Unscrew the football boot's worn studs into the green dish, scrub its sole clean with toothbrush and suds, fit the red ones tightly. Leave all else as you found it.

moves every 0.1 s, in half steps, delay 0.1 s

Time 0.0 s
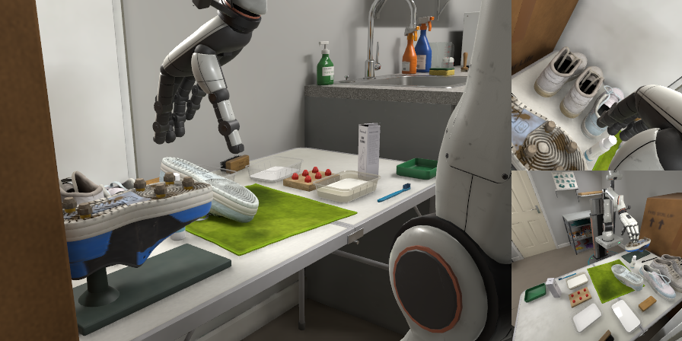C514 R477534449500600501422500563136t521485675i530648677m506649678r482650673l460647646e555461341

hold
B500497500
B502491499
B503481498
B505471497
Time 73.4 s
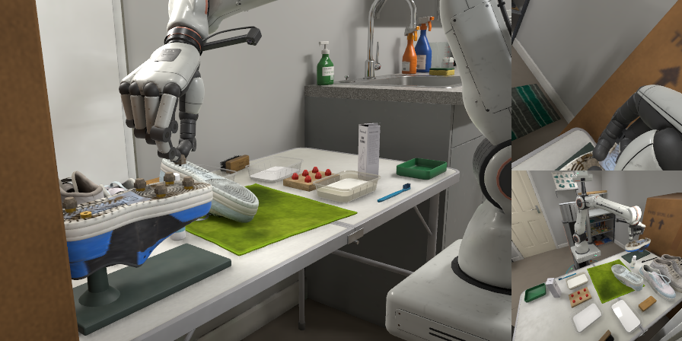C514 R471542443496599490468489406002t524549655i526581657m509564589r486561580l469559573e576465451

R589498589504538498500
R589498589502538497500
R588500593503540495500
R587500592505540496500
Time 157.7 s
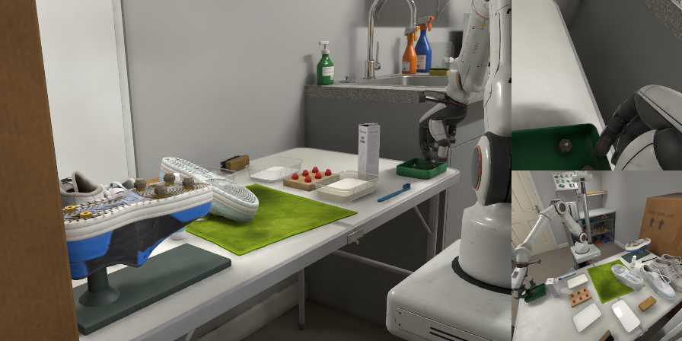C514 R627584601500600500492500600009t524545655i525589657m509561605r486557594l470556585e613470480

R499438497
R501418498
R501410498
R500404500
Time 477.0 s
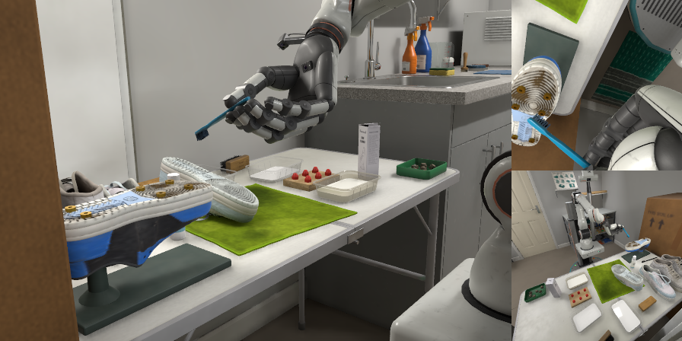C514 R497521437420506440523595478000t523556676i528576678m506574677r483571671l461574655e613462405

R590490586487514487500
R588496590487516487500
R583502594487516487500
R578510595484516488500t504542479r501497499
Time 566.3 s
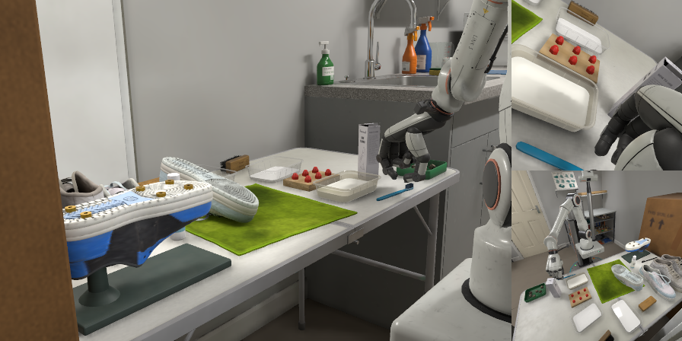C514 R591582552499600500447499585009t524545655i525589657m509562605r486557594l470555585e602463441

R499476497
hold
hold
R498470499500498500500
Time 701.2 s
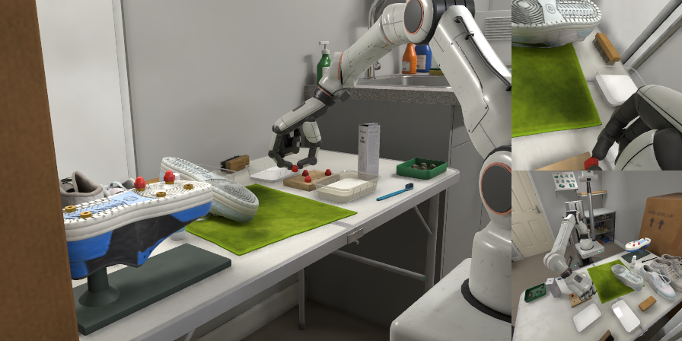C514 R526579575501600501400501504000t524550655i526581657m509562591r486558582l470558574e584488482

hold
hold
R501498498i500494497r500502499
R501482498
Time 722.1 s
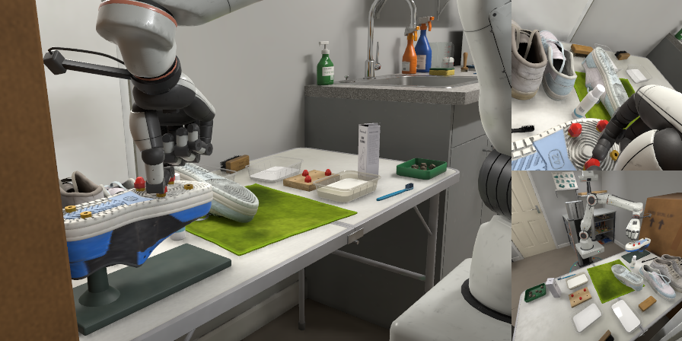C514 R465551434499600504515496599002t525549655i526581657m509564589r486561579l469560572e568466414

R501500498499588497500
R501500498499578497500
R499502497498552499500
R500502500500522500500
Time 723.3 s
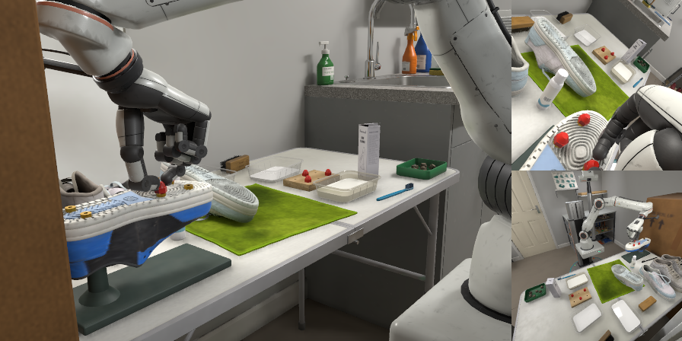C514 R464550434502600504545496589004t524548654i526583657m509564589r486561579l469560572e552474413

R502494504501408503500m500499508l500500504
R502496504501408503500t500499500m500499508r500497508l500498505
R502496501499404502500m500500509r500498505l501497508
R502496501499406502500i500500499m500500503r500496506
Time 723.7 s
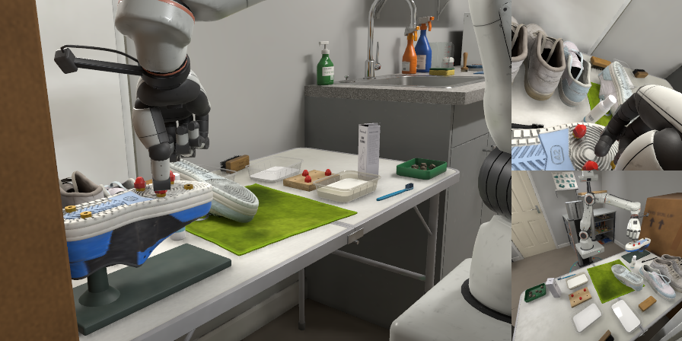C514 R464550435501600504477496597009t524545654i525588657m509563597r486558585l468558577e573464415

R501496503498412503500m500500503r500498505l501498504
R502496501498418503500m500500503l501500502
R502496501498426503500r500500503l501500502
R501496503498436503500m500500503r500501502
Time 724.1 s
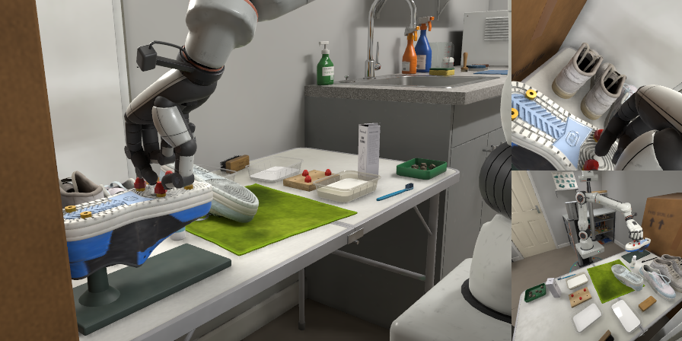C514 R464550434499600503419497558009t524545654i525588656m509562602r486556591l470556584e595460419

R500496504498446503500m500500503r500501502
R501496503498454503500r500501502
R501496503498458503500
R501496503499460502500m500500501
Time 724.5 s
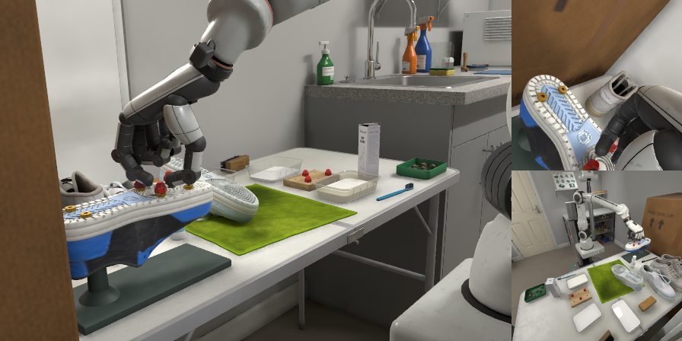C514 R463550434497600502403497525009t524545654i525588656m509562605r486557594l470556584e598460419

R501496503499462502500
R501498503497462501500
R501498503497462501500
R499498502497458501500
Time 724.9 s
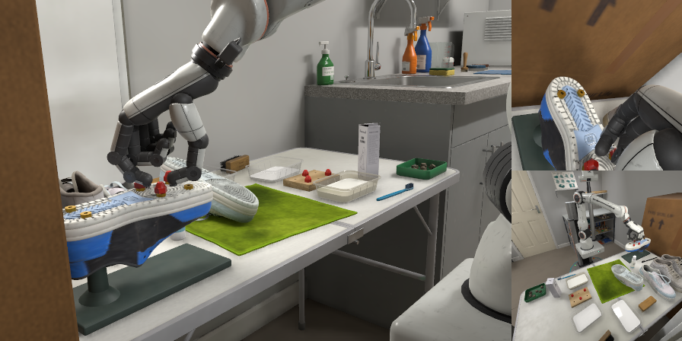C514 R463550435497600501400497496008t524545654i525588656m509562605r486557594l470556584e596460420

R500498500497456501500
R500498500497450501500
R500498500497444501500
R498498499497440501500
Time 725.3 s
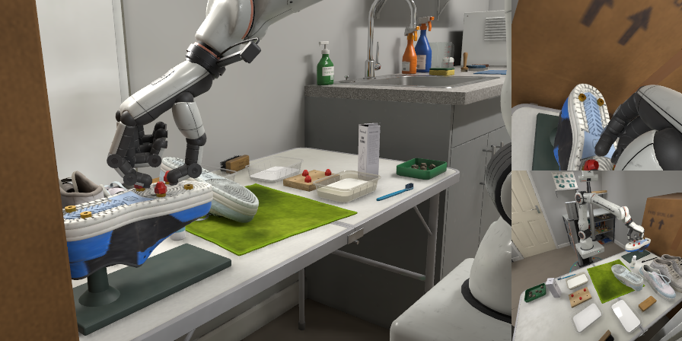C514 R463550435497600500409497459008t524545654i525588656m509562605r486557594l470556584e589461423

R498498499498434499500
R500498500498424499500
R500500500497416498500
R500504500498412496500
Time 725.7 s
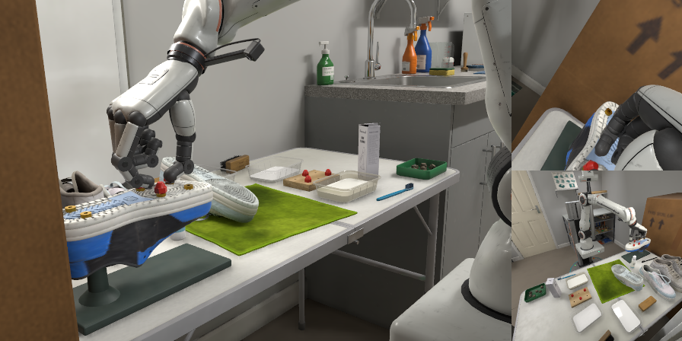C514 R463550434497600499437497422008t524545654i525588656m509562605r486557594l470556584e578463427

R501506498498412496500
R502506497498420496500
R501506498498436496500
R501504498499466494500
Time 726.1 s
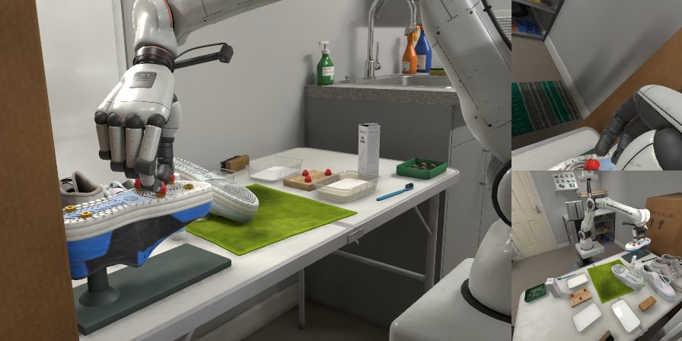C514 R462551434498600498500498400008t524545654i525588656m509562605r486557594l470556584e555474435

hold
hold
R503498502
R503498502500500500500t500504500i500496500
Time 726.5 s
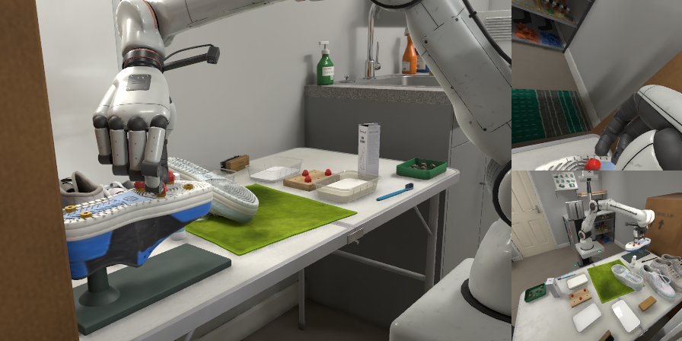C514 R463552433500600497504497400008t524545654i525588656m509562605r486557594l470556584e553475435

Rt500505500i500495500
R503498499
Rt501499500i501495500
Rt501498500i501495500
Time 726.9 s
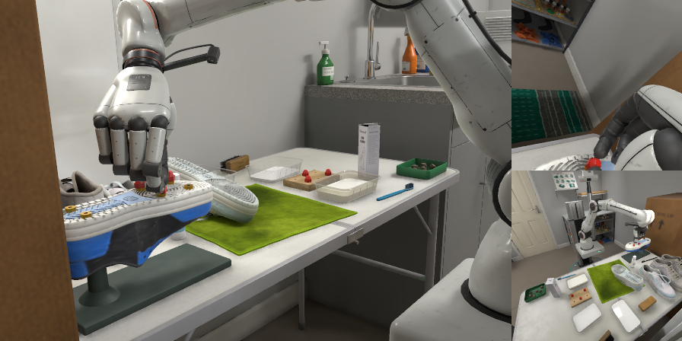C514 R463552434500600497504497400003t524549655i525583657m509562605r486557594l470556584e553475435

Ri500499500
Rt500503498i500498498m500500498r500500499l500500499
Ri500498498m500500496r500501496l500500497
R502498501500510500500t500504499i500496498m500499495r500500496l501500496
R502498501500536500500m500500496r500500496l501501497
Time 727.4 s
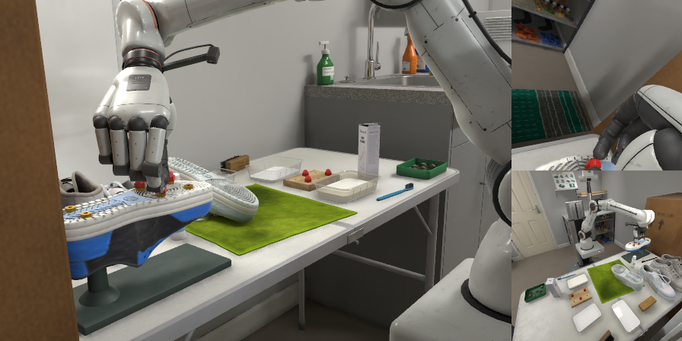C514 R463552433500600497504497400003t524548654i526582656m509562603r486557592l470556583e553475435

R503498502502562501500t500504499m500500497r500501497l500501498
R502498504501580503500m500500497r499501497l500501498
R504498505501588503500t501505498i501495498m500500497r499501497l500501497
R505498503501590503500t501506498m500501496r500501497
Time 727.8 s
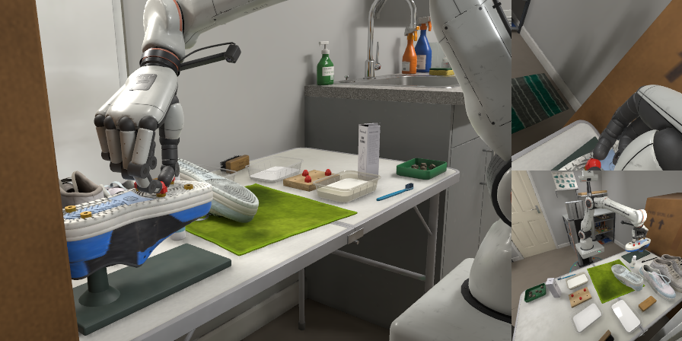C514 R463552434500600498464498407002t524548654i526582656m509562599r486558588l470557579e564468432

R505498503502586504500t501507498i501494498r500501497l501500498
R506498501501576506500i501493497m500501497r500501497l501500498
R506498501502570504500
R506500501503562502500t501508496i502492496m500500497r500501497l500501498
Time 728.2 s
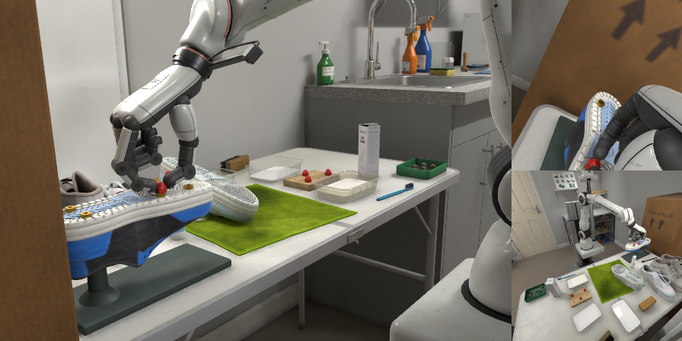C514 R463551435498600498415498447002t525549655i526582657m509563594r486559584l470558576e583462425

R504500500503554502500
R504500500501548503500t501509496i502490495m500500497r499502498l500501498
R504500500501544503500
R504500500502540501500
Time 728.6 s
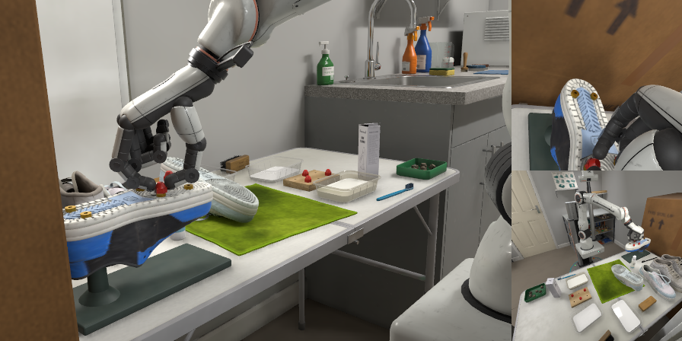C514 R463551435497600499400497491002t525549655i526582657m509563590r486560581l469559574e595460420

R504500500503536499500t500509496m500501499r500501498l500500499
R504500500503536499500
R504500500503536499500
R506500499502538501500
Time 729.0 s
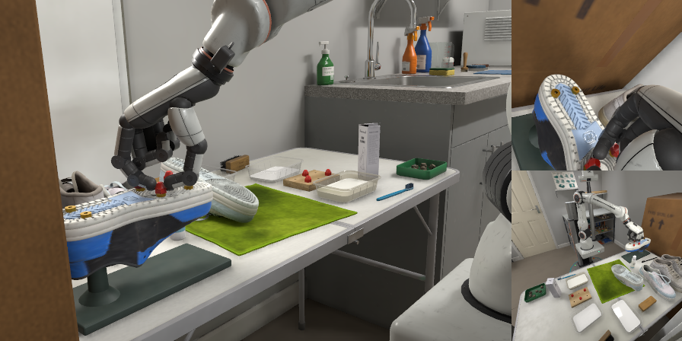C514 R463551435497600501402497520003t525549655i526582657m509564589r486561579l468559572e598460419

R506500499502542501500
R504500500501548498500
R504500500501554498500
R506500499503566499500
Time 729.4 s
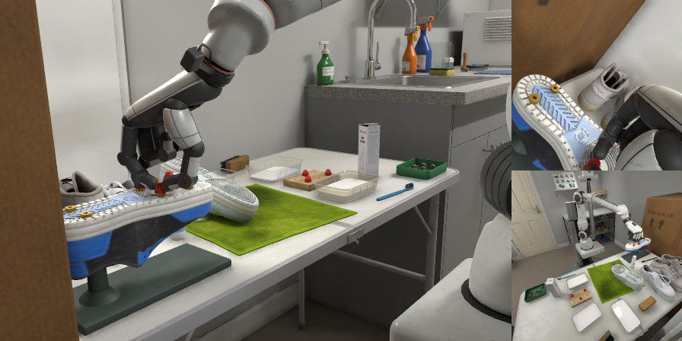C514 R464551435497600501412496547003t525549655i526582657m509564589r486561579l468559572e597460419

R504500498503578499500
R504500498501586498500
R503500499501590498500
R503500499501592498500
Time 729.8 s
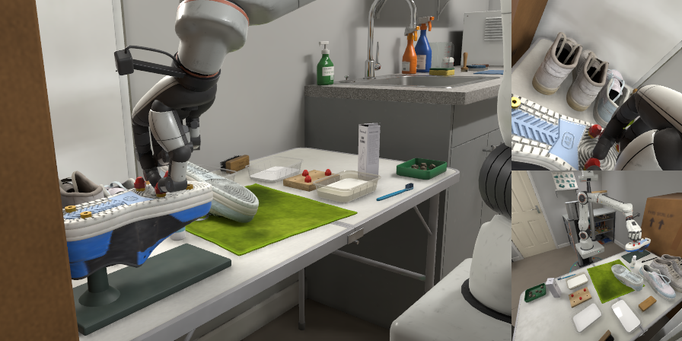C514 R464551435497600503451496587003t525549655i526582657m509564589r486561579l468559572e586461418

R502500497501594498500
R502500497499596497500
R501500498499596497500
R501500498499590497500
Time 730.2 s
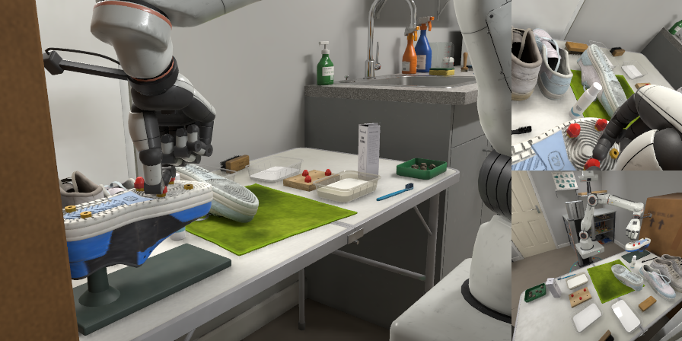C514 R465551434499600504529496596003t525549655i526581657m509564589r486561579l468559572e558471413

R501500498499580497500
R501500498499556497500
R500502500497526498500
hold
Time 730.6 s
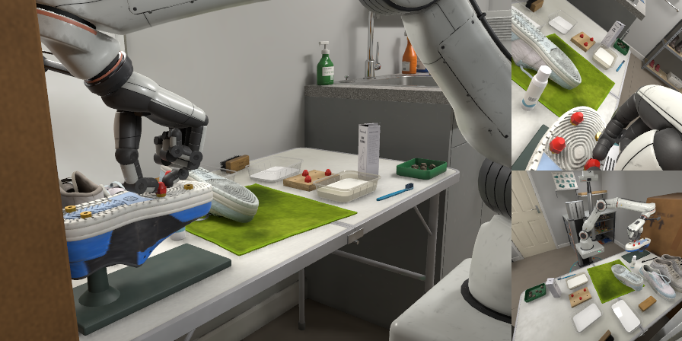C514 R465551434502600504570496571003t525548655i526581657m509564589r486561579l468559572e546478414

hold
R502500501t500507497i501494497
R502498501500494500500t500502499i500498499
R502492501500468500500t500499500i500501500
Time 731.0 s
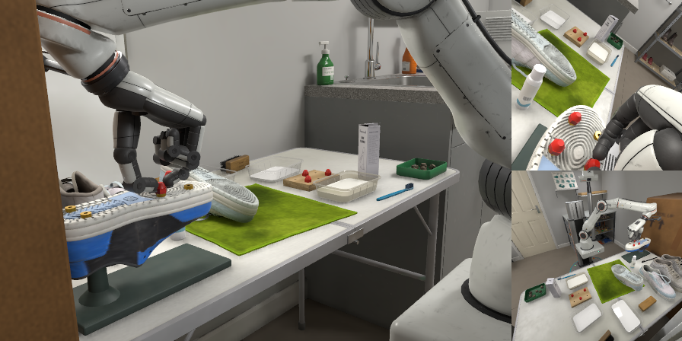C514 R465551434502600503572496569003t525548655i526581657m509564589r486561579l468559572e545479414

R503488502498438499500t500498500i500502500
R505488503498418499500t500497500i500503500
R503494502500412500500t500496500i499506500m500498506r500498505l501498503
R502496501501408503500t500498500m500499508l501497505
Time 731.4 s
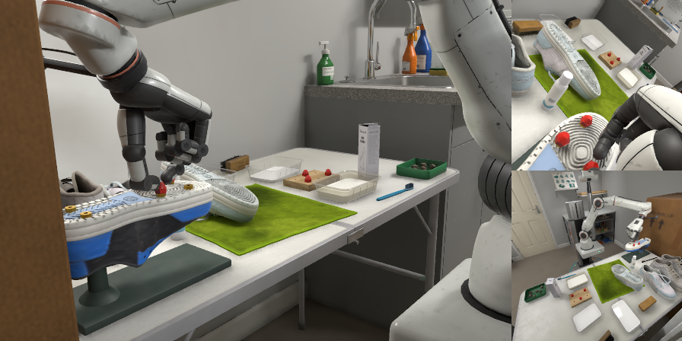C514 R465550434502600504539496592006t524547655i526583657m509564589r486561579l468559572e556471413

R502496501499404502500m499500508r500497509l501498508
R503496502499406502500m499500508r500499506l501499505
R502496501499406502500t500501500m500499507r500500505
R502496501498408503500m500499505r500500503l501500502
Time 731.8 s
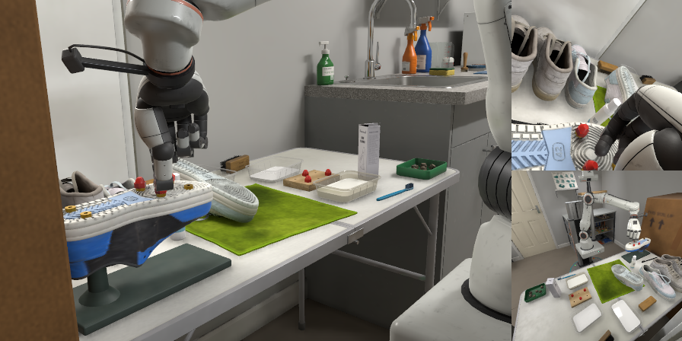C514 R464550435500600504471496595010t524544655i525588657m509563599r486558588l469556580e578463416

R502496501498412503500m500500503r500500503l501500502
R501496503498424503500r500500503l500500503
R501496503498436503500r500499502l500500502
R501496503498446503500m500500501l501500502
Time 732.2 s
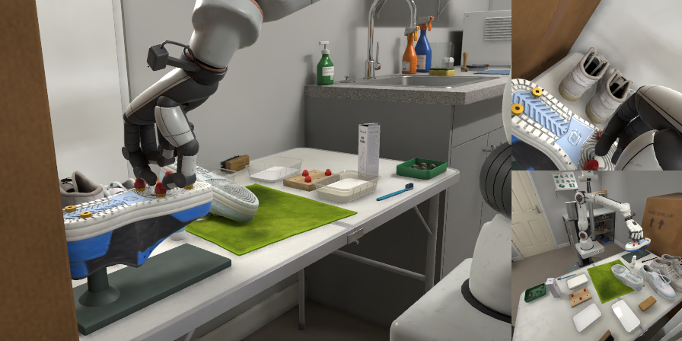C514 R464550434499600503419497558009t524545655i525589657m509562605r486558592l470556583e595460419

R501496503498454503500r500499501
R501498503499460502500
R501498503499462502500
R501496503499464502500
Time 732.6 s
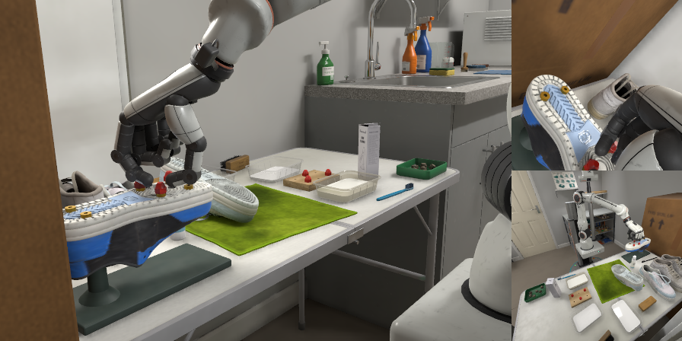C514 R464550435497600502402497522008t524545655i525589657m509562605r486557594l470556585e598460419

R501496503497464501500
R500498500497462501500
R499500502497462501500
R499498502497458501500
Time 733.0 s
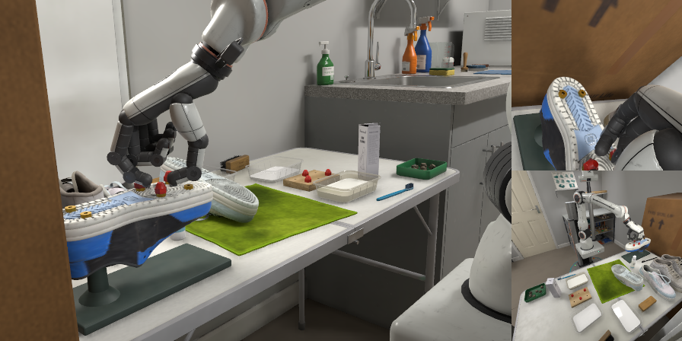C514 R463550435497600501400497493008t524545655i525589657m509562605r486557594l470556585e595460420

R500496500497454501500
R500498500497448501500
R500498500497442501500
R500498500498436499500
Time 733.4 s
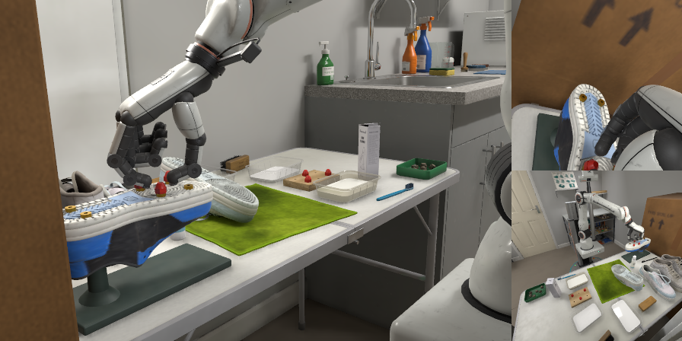C514 R463550435497600500407497463008t524545655i525589657m509562605r486557594l470556585e590461422

R500498500498426499500
R498502499497420498500
R499506497497416498500
R501508498498420496500
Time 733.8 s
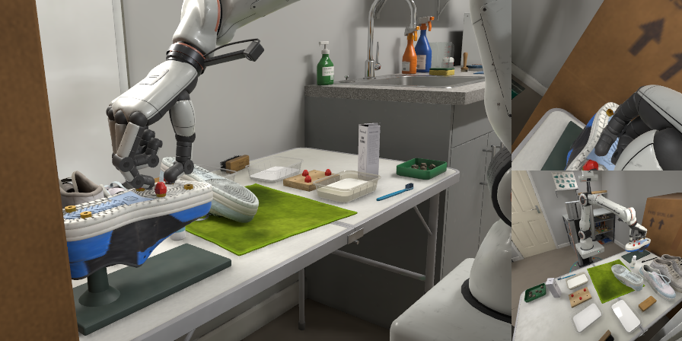C514 R463550434497600499446497416008t524545655i525589657m509562605r486557594l470556585e570466430

R501506498498426496500
R501504498498450496500
hold
hold
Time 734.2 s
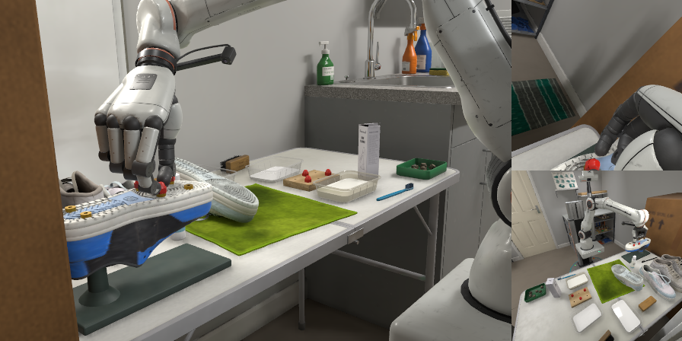C514 R462552434498600498486497401008t524545655i525589657m509562605r486557594l470556585e559471434

hold
Rt500501500i500498500
Rt500505500i501495500
Ri501494500
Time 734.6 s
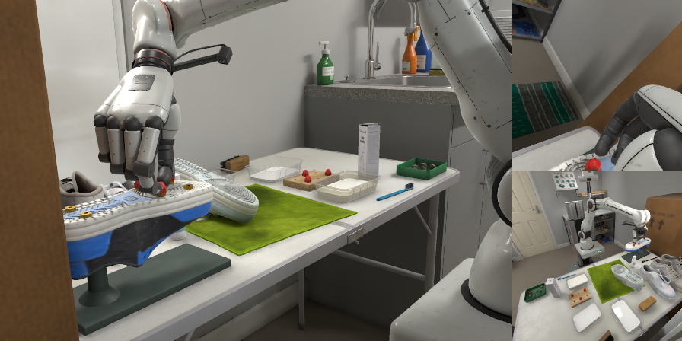C514 R463552434500600497487497401008t524546655i525588657m509562605r486557594l470556585e558472434

Ri501494500
Rt500498500i500494500
Rt500499499i500499499
Rt500504497i500497497m500500498r500500498l500500498
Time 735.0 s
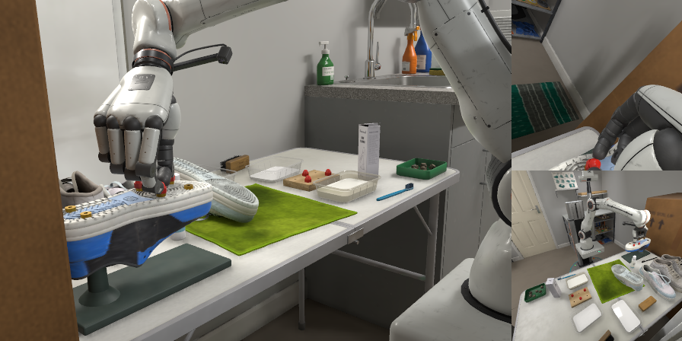C514 R463552434500600497487497401003t524548655i526582658m509562605r486557594l470556585e558472434

R503500502502520501500t501504498m500500496r500500496l500500497
R504498505502548501500t501504499i501496499m500500496r500500496l500500496
R505498503500570500500m500500496r500501496l500501497
R504498505501584503500t501504499m500500496r500501497l500501497
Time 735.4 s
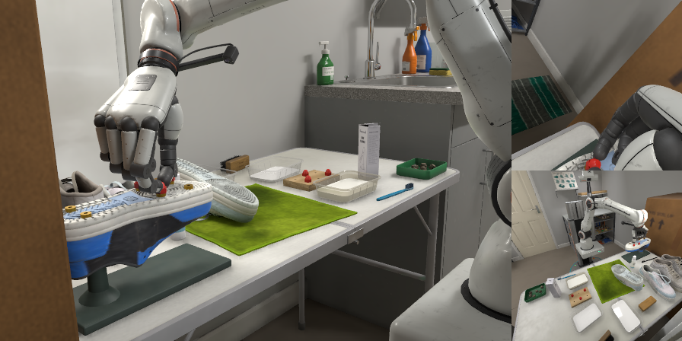C514 R463552434500600498465498406002t524548654i526581656m509562601r486557590l470556581e566467432

R504500505501586503500t501505498m500500496r500501497l501501497
R505500503502580504500i500496498m500501497r500501497
R505500503502574504500t501506498i500495498m500501497r499501497l500501498
R505500503502566504500m500501497r499501497l500501498
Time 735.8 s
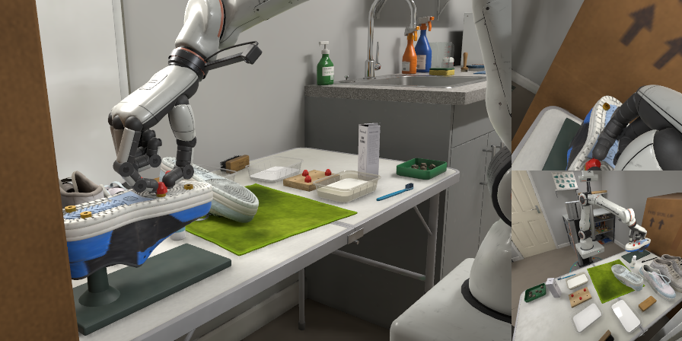C514 R463552434499600498421498439002t524548654i526581656m509562597r486558586l470557578e580462426

R505500503502558504500t501507497i501494497m500500497l500500498
R506500501502552501500i501493497m500500497r500501497l501500498
R505500503502546501500
R503500502502542501500t501508496i501492496m500501498r500502498l500501498
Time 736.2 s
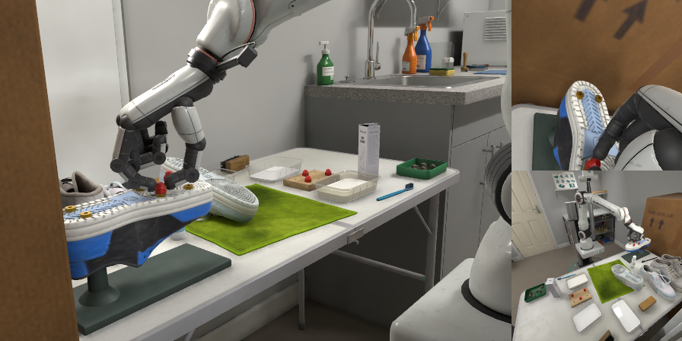C514 R463551435497600499402497480002t524549654i526581656m509563593r486559583l469558575e592460421

R504500500502538501500
R504500500502536501500m500501498r500502498l500501498
R504500500502536501500
R504500500503536499500
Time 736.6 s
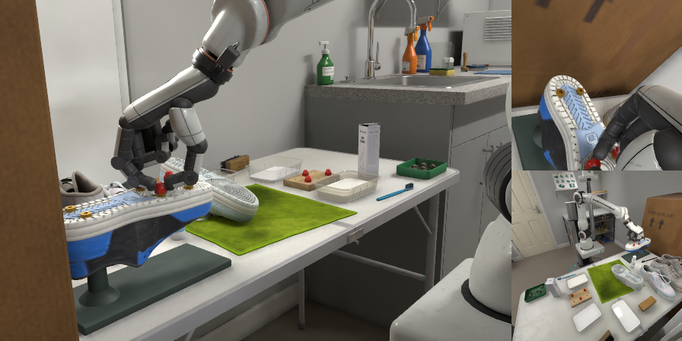C514 R463551435496600500401496513002t524549654i526581656m509564590r486561580l469559573e597460419

R504500500503536499500
R504500500502538501500
R506500501500544500500
R506500501501552498500
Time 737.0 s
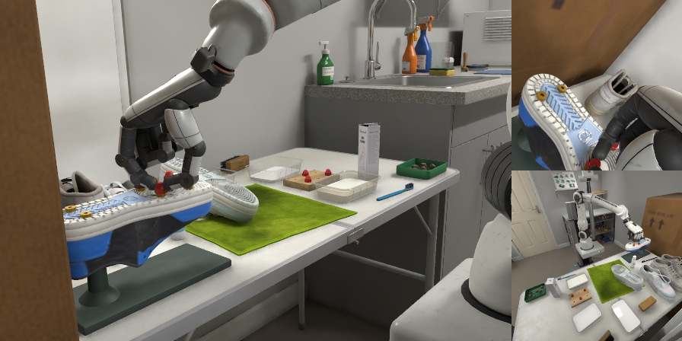C514 R464551435496600501409496540002t524549654i526581656m509564590r486561580l469559572e597460419

R504500500501564498500
R504500500503578499500
R504500500503588499500
R506500499501592498500
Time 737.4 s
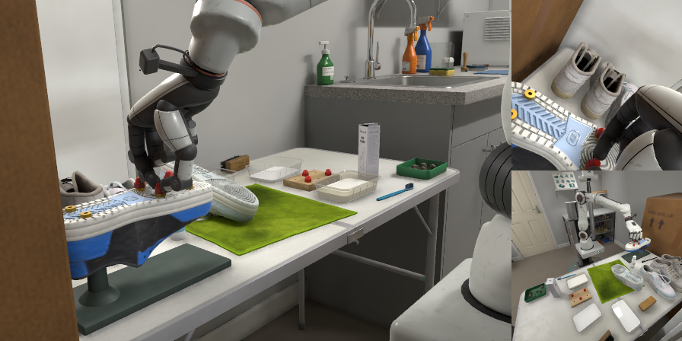C514 R464551435497600502435496576002t525549654i526581656m509564590r486561580l469559572e591461419

R504500498501594498500
R504500498502592497500
R501500498499594497500
R501500498499592497500
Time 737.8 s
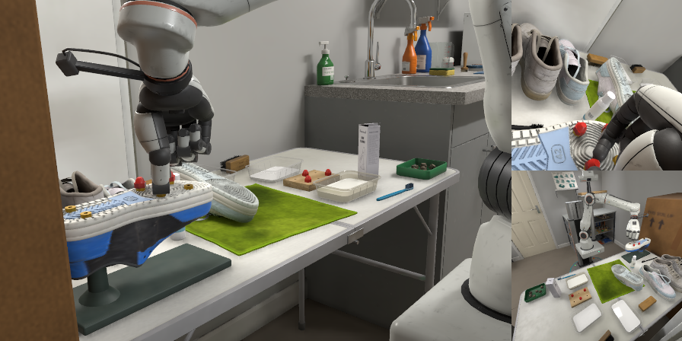C514 R465551434498600505499495600003t525548655i526580656m509564590r486561580l469559572e570465414

R502500497499588497500
R502500497498580499500
R501500498497560498500
R501500498497530498500
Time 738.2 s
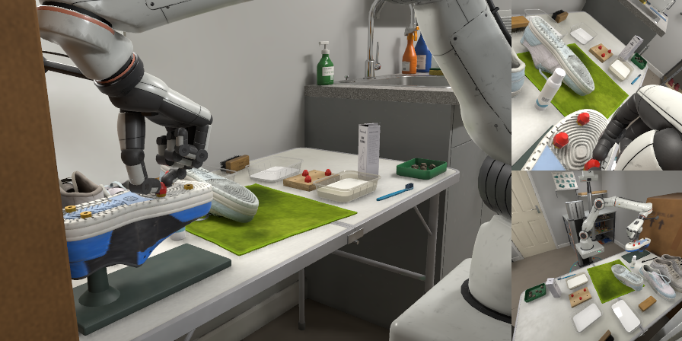C514 R465551434501600504565496576003t524548655i526580656m509564590r486561580l469559572e547477414

hold
Ri501494498m500500499r499500499
Rt502505498i501497499
Rt501503499i500498500r500500499
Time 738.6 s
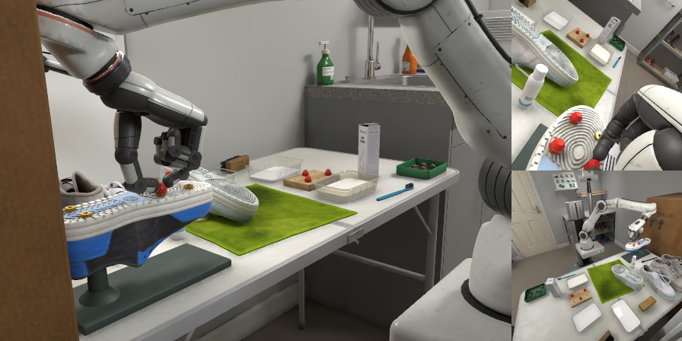C514 R465551434502600503570496571002t524549655i526581656m509564589r485561580l469560572e546478414

R502498501t499500500i500499500m500500501r501500500
R502496501500484500500t500499500i500501500
R503490502500454500500t500498500i500502499
R503486502500428500500t500497500i499503499
R502488504500414500500t500496500i499506500m500499505r500498503l500499502
